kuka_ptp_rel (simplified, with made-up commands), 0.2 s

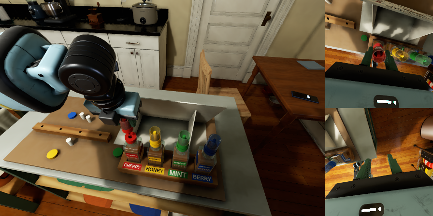R joints 129 84 -84 116 -77 110 -136, 360 -443 321, 0 0 -100, -17 -98 0, 49. L joints 116 34 -82 123 85 -94 79, 418 99 266, 26 -4 -97, -17 -99 0, 33. Torso joints 456. Base. Head -1 45. Camera 165 -1 574, 71 -1 -71, -2 -100 0

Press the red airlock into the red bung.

L: PTP_REL {A1 -0.91, A2 -0.06, A3 -0.63, A4 0.12, A5 -1.25, A6 0.52, A7 0.13}
L: GRIP(19.2)
